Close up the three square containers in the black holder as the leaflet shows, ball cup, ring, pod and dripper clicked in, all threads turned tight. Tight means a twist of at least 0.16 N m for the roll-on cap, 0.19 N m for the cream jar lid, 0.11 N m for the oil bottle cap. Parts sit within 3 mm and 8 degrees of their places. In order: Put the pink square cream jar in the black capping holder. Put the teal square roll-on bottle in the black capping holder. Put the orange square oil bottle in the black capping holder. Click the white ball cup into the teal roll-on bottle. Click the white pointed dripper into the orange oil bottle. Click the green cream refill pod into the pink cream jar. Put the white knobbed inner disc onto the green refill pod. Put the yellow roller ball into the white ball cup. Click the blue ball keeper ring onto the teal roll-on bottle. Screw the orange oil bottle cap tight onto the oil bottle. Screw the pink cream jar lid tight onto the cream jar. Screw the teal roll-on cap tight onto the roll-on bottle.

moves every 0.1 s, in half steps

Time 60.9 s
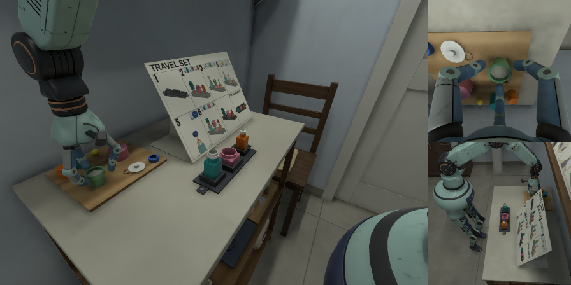C531 R429576339500600500411500455055t500465647i530518646m470518646e489458309

hold
Rt500505500i497498501m504498501
Rt500505500i497498501m503498501
Rt500505500i496498500m504497500
Rt500505500i495497500m505497500
Rt500500499i495497500m501499500
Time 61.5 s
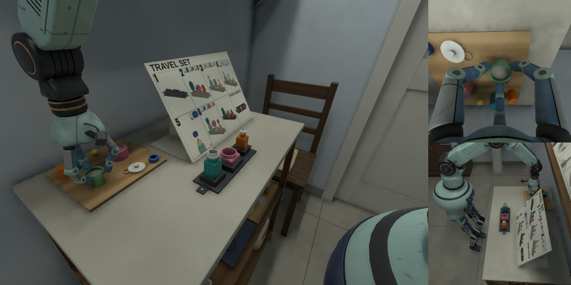C531 R429576339500600500411500455042t500473647i525515647m475515647e489458309

Rt500503499i496498499m505497498
Rt500507497i492495496m509494496
hold
R500496500i493496497
R500480500
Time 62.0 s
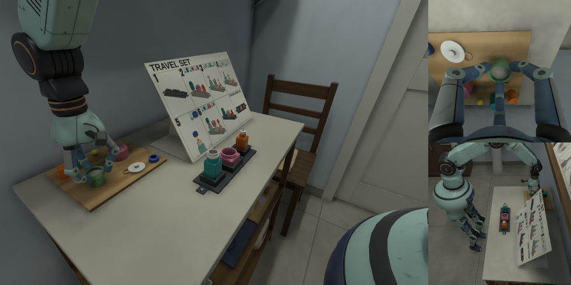C531 R429576339500600500411500455040t500473646i524514646m475514647e489458309

R506462501
R533448507
R558444516
R580458521
R596476525t500508498i492496497m509494496
